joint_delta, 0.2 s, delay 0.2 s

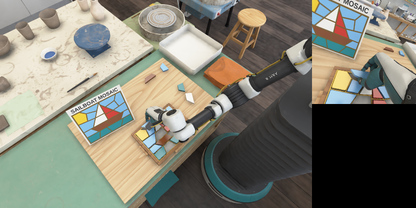R joints 21 21 71 -22 -85 105, 482 -521 65, 27 -11 -96, -27 -96 3, 10, tips 16 28 124, 15 61 125, 6 45 63, -10 43 56, -22 42 51. Torso joints 460. Base. Camera 701 -212 924, -32 -37 -87, -74 68 -1

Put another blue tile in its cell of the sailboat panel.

R504492484496507506490t501515495i502486495m500500501r500500500l500500500 B500500500
